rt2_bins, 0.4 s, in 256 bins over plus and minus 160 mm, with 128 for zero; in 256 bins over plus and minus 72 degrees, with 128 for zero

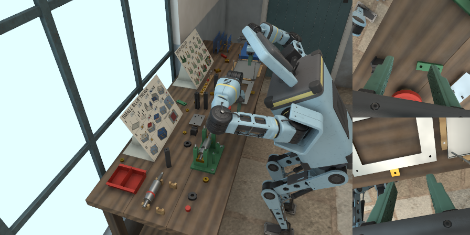R 381 -400 204, 0 0 -100, 3 -100 0, 46. L 385 72 143, 0 1 -100, 93 37 0, 53. Base. Camera 153 1275 1083, 33 -71 -62, -93 -37 -7

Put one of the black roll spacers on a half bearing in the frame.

0 128 128 128 128 128 128 149 103 59 97 128 128 138 131 128 128 128
